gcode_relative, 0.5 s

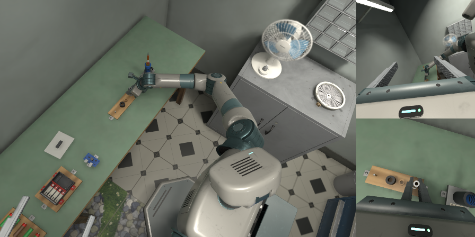R 714 -362 843, 51 6 -86, 12 -99 0, 16. L 383 260 1531, 30 -95 -7, -91 -26 -32, 128. Base. Camera 218 177 2094, 11 -40 -91, -84 -53 13

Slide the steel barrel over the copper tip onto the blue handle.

T1 G91 G1 X0.0 Y-0.4 Z18.0 A0.0 B0.0 C0.0 S0.2
